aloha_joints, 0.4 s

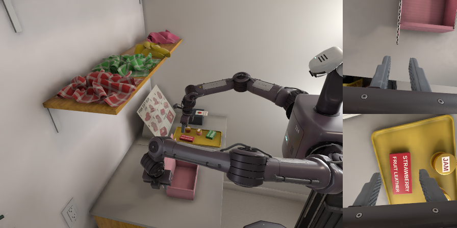R joints 97 37 -114 55 -68 11 119, 650 -359 95, 16 -2 -99, -14 -99 0, 59. L joints 108 22 -126 53 -63 46 40, 650 187 177, 0 -31 -95, -100 -2 1, 28. Torso joints 761. Base. Camera 433 752 911, 22 -82 -53, -97 -23 -5
[1.890, 0.377, -2.206, 0.930, -1.105, 0.799, 0.690, 0.26, 1.696, 0.648, -1.996, 0.963, -1.186, 0.200, 2.072, 0.54, 0.761, 0.000, 0.000, 0.000]

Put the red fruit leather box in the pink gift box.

[1.888, 0.375, -2.206, 0.928, -1.105, 0.800, 0.691, 0.26, 1.638, 0.632, -1.993, 0.922, -1.143, 0.193, 2.069, 0.54, 0.760, 0.000, 0.000, 0.000]
